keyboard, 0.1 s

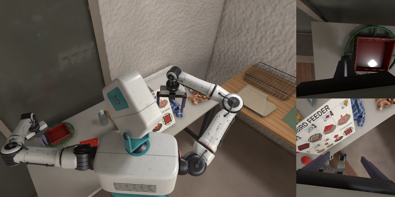R 128 821 766, 0 100 0, 100 0 -6, 128. L -694 1095 712, 0 100 0, 63 0 77, 8. Base. Camera 1120, 0 69 72, 100 0 0

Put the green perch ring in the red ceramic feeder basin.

L> r1 x8
